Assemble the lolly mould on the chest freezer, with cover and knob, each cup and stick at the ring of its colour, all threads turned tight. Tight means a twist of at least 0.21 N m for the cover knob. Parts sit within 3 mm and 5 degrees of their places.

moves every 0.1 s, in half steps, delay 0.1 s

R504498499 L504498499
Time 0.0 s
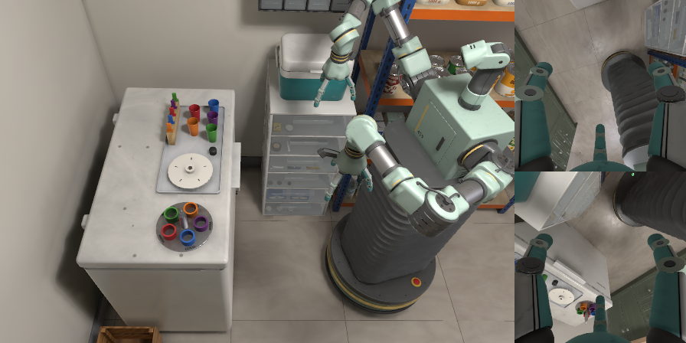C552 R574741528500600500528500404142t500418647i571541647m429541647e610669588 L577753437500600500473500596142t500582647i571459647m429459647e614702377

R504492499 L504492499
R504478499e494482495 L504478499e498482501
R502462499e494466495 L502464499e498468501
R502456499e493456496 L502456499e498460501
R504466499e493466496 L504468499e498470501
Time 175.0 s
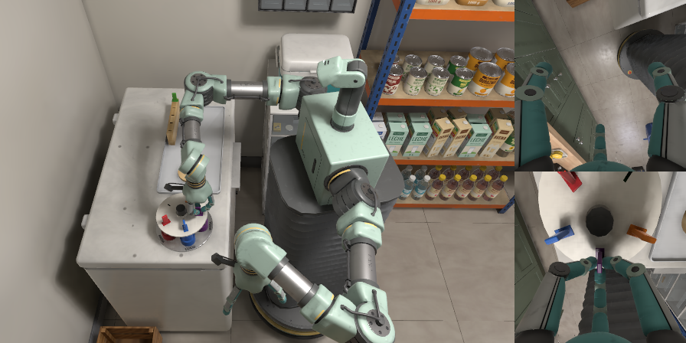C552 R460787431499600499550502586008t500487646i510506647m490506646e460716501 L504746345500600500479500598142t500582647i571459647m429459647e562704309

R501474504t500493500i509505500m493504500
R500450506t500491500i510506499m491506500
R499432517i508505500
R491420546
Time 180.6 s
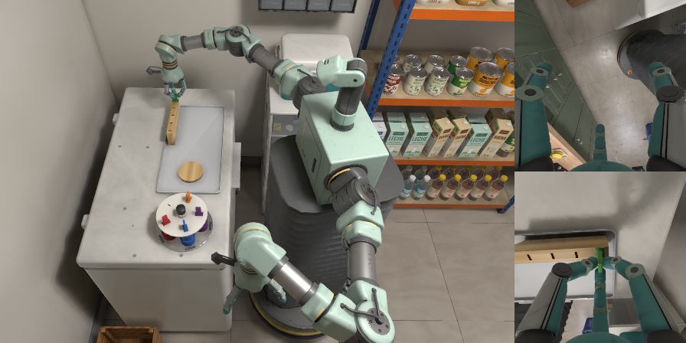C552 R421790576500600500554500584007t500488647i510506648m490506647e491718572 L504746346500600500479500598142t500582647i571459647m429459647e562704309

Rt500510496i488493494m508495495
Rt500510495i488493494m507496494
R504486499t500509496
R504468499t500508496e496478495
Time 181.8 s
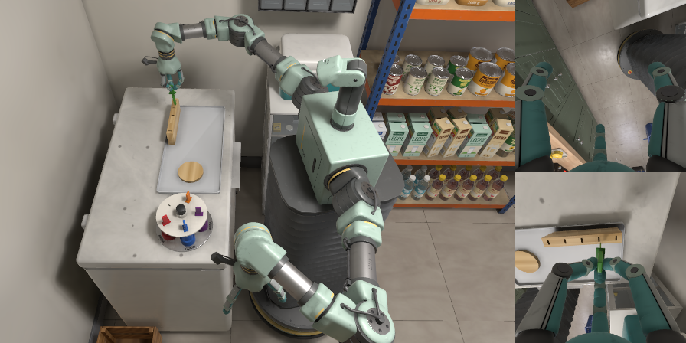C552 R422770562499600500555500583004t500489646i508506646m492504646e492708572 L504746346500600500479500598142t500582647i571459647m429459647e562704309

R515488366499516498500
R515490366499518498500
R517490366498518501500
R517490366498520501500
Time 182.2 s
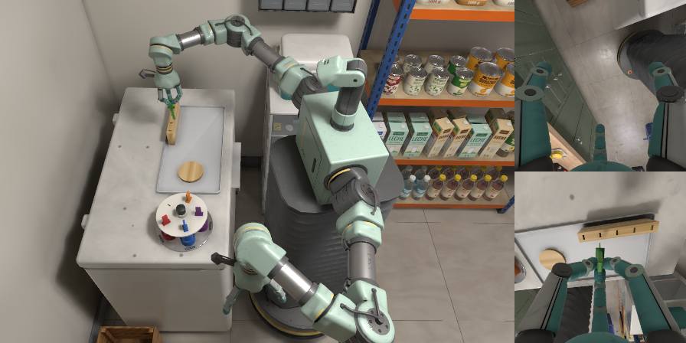C552 R424768538500600500562500578004t500489646i508505647m492504646e488706568 L504746346500600500479500598142t500582647i571459647m429459647e562704309

R517490366498520501500
R517490366500522500500
R517492366500522500500t500509496i492490494m507497497
R515490366500522500500
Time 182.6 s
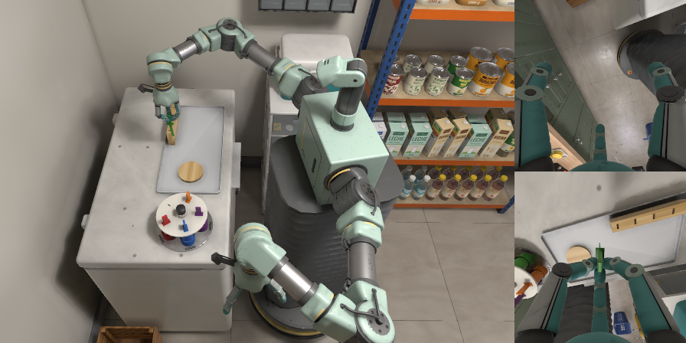C552 R426766514500600500571500570004t500489646i508505647m492504646e481705559 L504746346500600500479500598142t500582647i571459647m429459647e562704309

R515492366498520501500
R515490366498520501500
R515490366498520501500e456492407
R516490368500522500500
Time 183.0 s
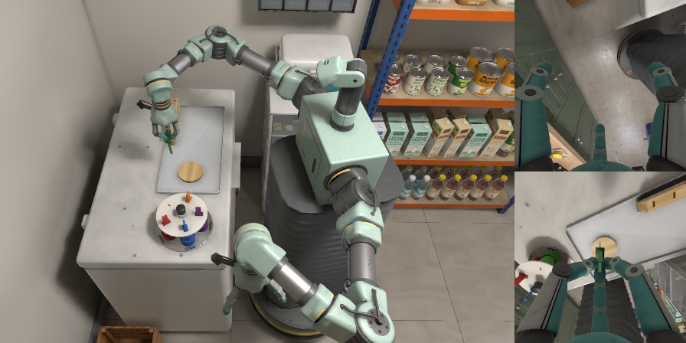C552 R428765490500600500580500561004t500489647i508505647m492504646e472704546 L504746345500600500479500598142t500582647i571459647m429459647e562704309

R516492368500520500500t500510495i491489494m508497496
R516492368500520500500i491489493
R515492366498516501500
R516490368498516501500t500510494i490489492m508496495
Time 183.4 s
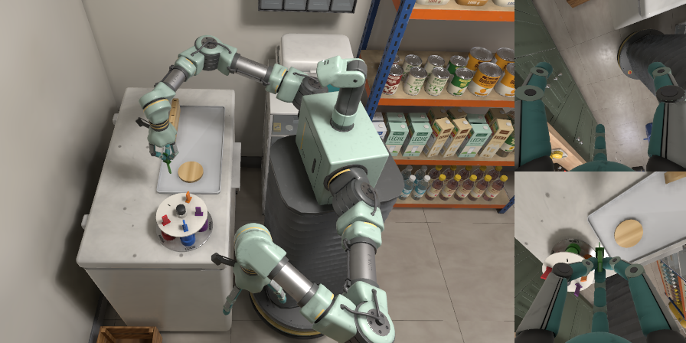C552 R431764466500600501587500550004t500489647i508505647m492504646e466702527 L504746345500600500479500598142t500582647i571459647m429459647e562704309

R516492377498512501500t500511494
R515492394498508501500i490488492
R511498424500504500500
R507508458
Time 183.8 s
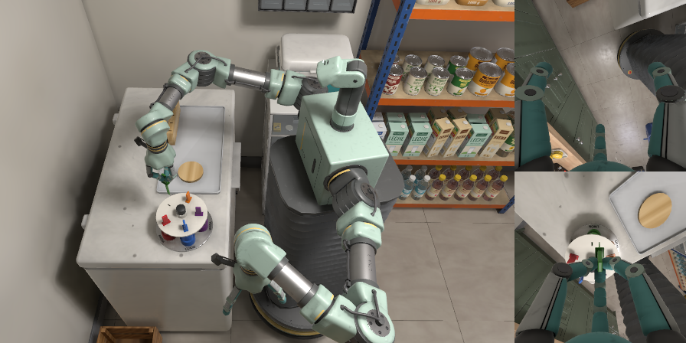C552 R433763443500600500590500543003t500489646i508505647m492504646e462702508 L504746345500600500479500598142t500582647i571459647m429459647e562704309

R504514486i489488492
R502510499498500501500
Rt500512494m509496495
R501498504
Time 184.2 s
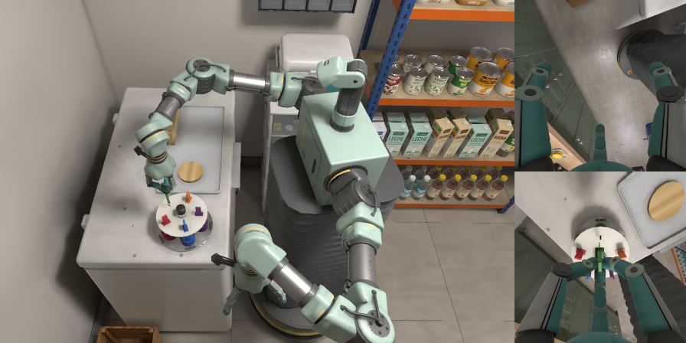C552 R434765437500600500591500542003t500489646i508505647m492504646e462703502 L504746345500600500479500598142t500582647i571459647m429459647e562704309

Ri488487491
hold
hold
hold
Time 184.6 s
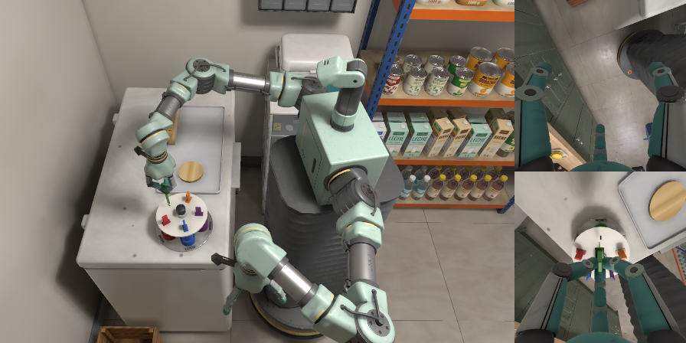C552 R433765437500600500591500542003t500489646i508505647m493504646e462703502 L504746345500600500479500598142t500582647i571459647m429459647e562704309

R502498508
R502500508
hold
hold
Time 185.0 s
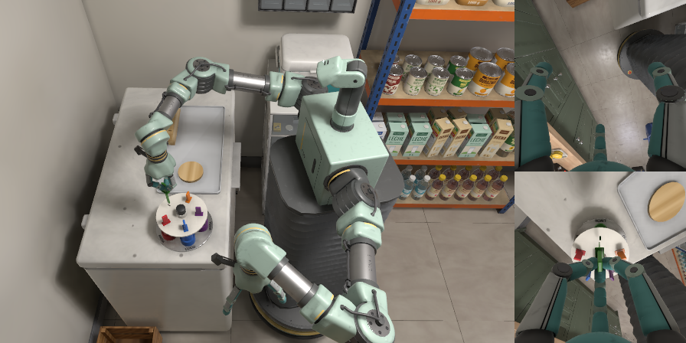C552 R433765438500600500591500542003t500489646i508505647m493504646e462704503 L504746345500600500479500598142t500582647i571459647m429459647e562704309

hold
R501500504503500503500
R499506504507500504500
R499510504507500504500
R501510504
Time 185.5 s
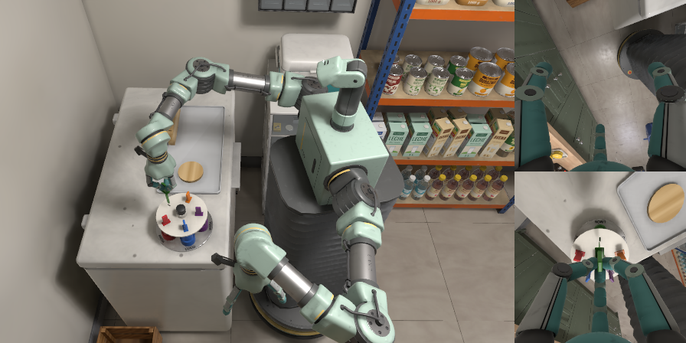C552 R433766438499600502591500542003t500489646i508505647m493504646e462703502 L504746345500600500479500598142t500582647i571459647m429459647e562704309

R501508504
R501506504t501512493m508496495
hold
R503500503
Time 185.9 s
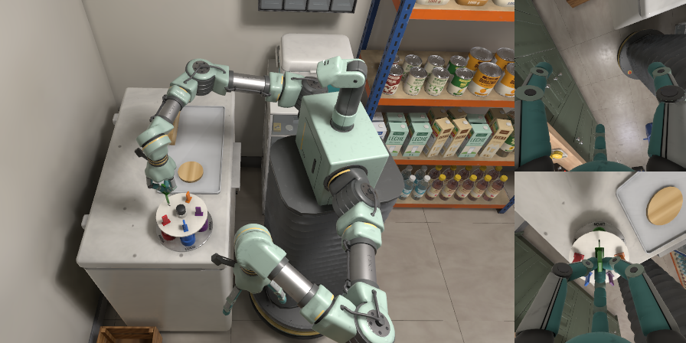C552 R433768438498600504591500542003t500489646i508505647m493504646e462704501 L504746345500600500479500598142t500582647i571459647m429459647e562704309

R503498503501500502500
hold
hold
hold
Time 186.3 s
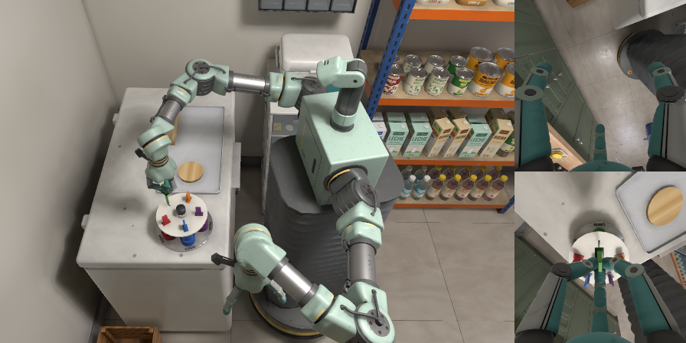C552 R433768438498600504591500542003t500489646i508505647m493504646e462704501 L504746345500600500479500598142t500582647i571459647m429459647e562704309

R503500503t501512494m507496496
R503504503
R503510503
R501512504
R501512504
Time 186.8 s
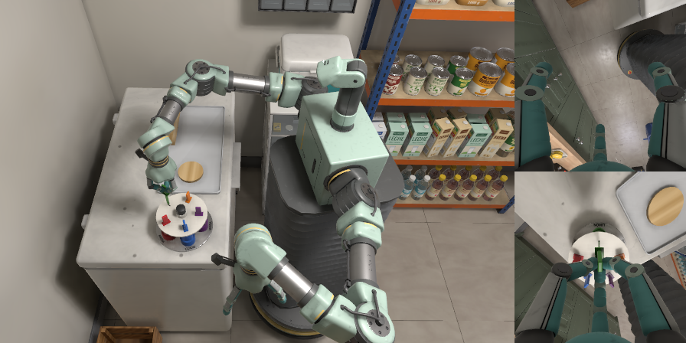C552 R433769438497600504591501542003t500489646i508505647m492504646e462705501 L504746345500600500479500598142t500582647i571459647m429459647e562704309

R503512503
R503508503
hold
hold
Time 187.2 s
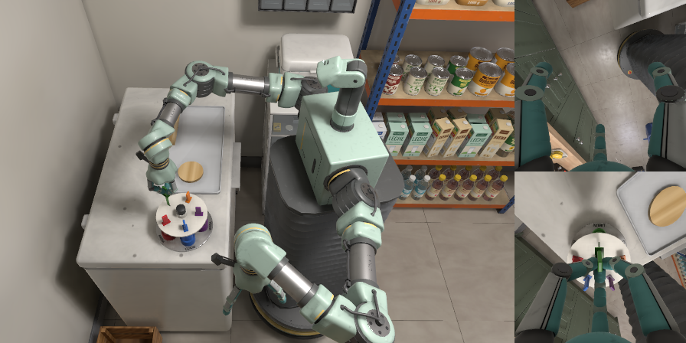C552 R433772439497600504591501542003t500489646i508505647m492504646e461706502 L504746345500600500479500598142t500582647i571459647m429459647e562704309

hold
hold
hold
R503512503
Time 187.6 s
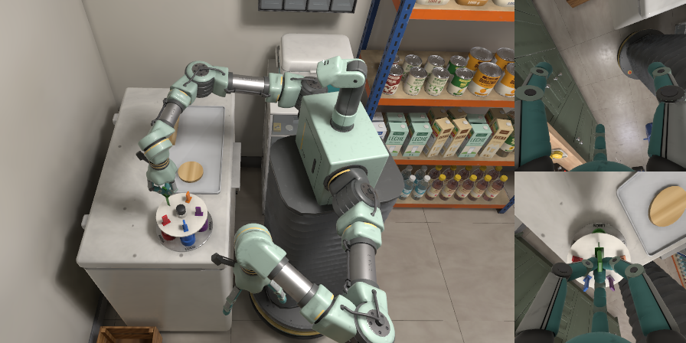C552 R433772439497600504591501542003t500489646i508505647m492504646e461707502 L504746345500600500479500598142t500582647i571459647m429459647e562704309

R502528501
R503546503
R501552502t501513494m506497497
R503554503t501513494
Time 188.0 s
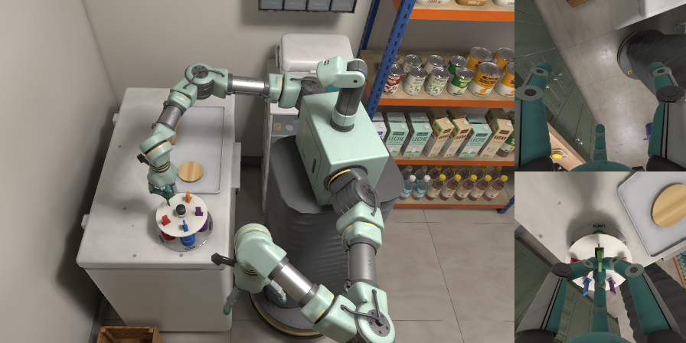C552 R433776439497600504591501542003t500489646i508505647m492504646e461709501 L504746345500600500479500598142t500582647i571459647m429459647e562704309

R501548502t501513493
R502536501
R502522501
R503510503
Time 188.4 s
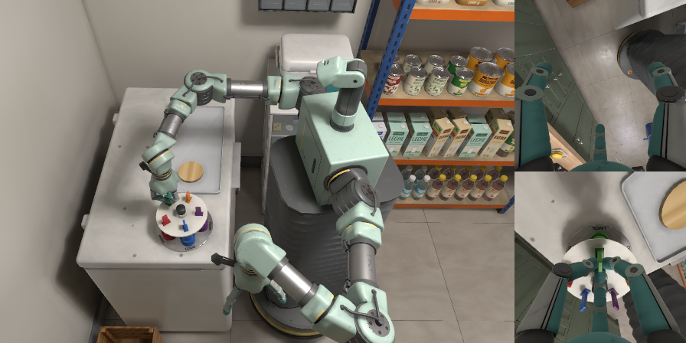C552 R433785438498600504591500542003t500490646i508505647m492504646e460715501 L504746345500600500479500598142t500582647i571459647m429459647e562704309

hold
hold
hold
R501496504t501506497i494493496m503498498
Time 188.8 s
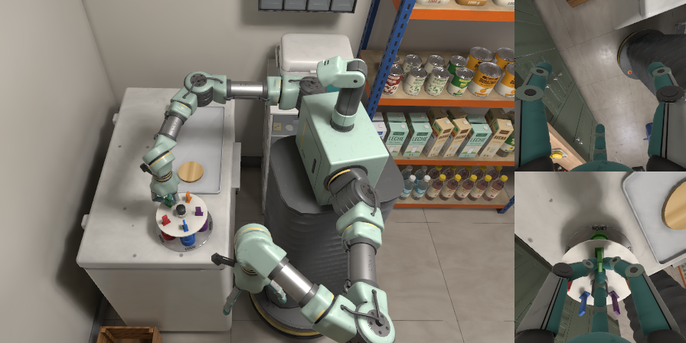C552 R433787438497600504591501542003t500490646i508505647m492504646e460716501 L504746345500600500479500598142t500582647i571459647m429459647e562704309

R501494504t500501500i499500500m501500500
R501486504t500499500i501501500m499501500
R502474501t500498500i502501500m498501500
R502456501t500496499i503501499m496502499
